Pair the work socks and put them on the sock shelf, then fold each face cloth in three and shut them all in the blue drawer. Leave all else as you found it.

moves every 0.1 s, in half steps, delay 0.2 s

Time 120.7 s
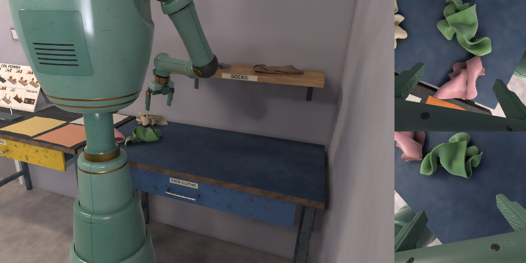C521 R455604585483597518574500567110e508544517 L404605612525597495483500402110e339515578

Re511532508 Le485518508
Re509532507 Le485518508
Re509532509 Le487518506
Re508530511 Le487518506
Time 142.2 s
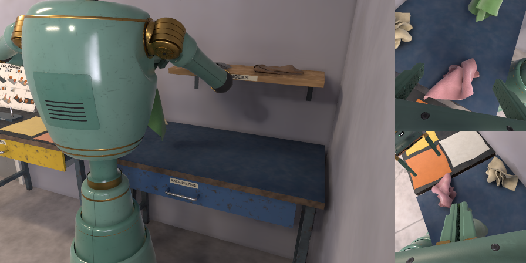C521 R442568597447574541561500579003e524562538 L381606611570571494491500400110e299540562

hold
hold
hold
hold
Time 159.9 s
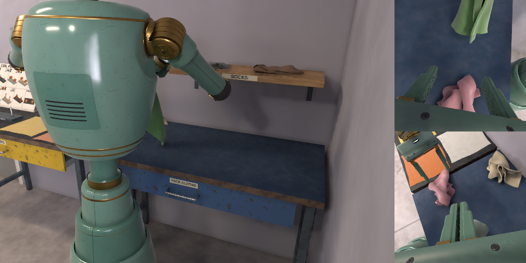C521 R442578597447574541561500579003e522568533 L400614609572567480474500404071e313550571

hold
hold
hold
hold
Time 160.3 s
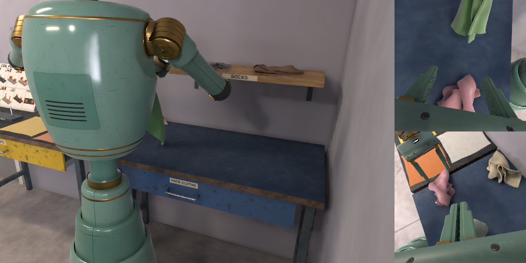C521 R442578597447574541561500579003e522568533 L400614609572567480474500404071e313550571

hold
hold
hold
hold
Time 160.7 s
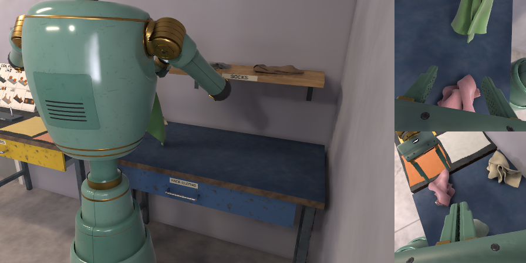C521 R442578597447574541561500579003e522568533 L399614609572567480474500404071e313550571

hold
hold
hold
hold
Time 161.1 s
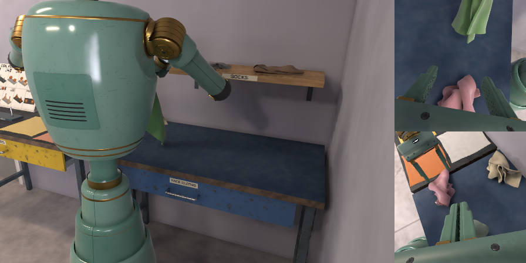C521 R442578597447574541561500579003e522568533 L399614609572567480474500404071e313550571

hold
hold
hold
hold
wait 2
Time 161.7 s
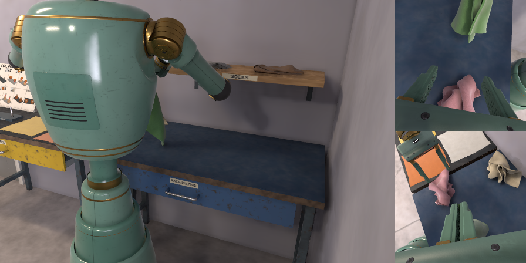C521 R442578597447574541561500579003e522568533 L400614609572567480474500404071e313550571

hold
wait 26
L519500495497508493479
L540502492494514485500
L546504488492518483500
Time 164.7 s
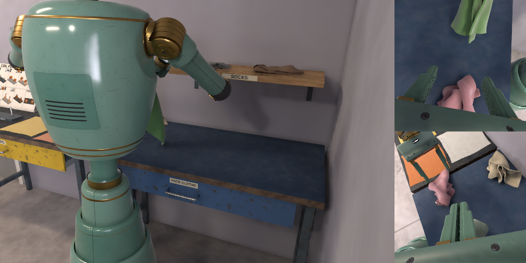C521 R442578597447574541561500579003e522568533 L400614609572567480474500404071e313550571

L542504486492518483500
L542502488492518483500
L540502488492518485500e553536508
L542502490494518485500e556538504
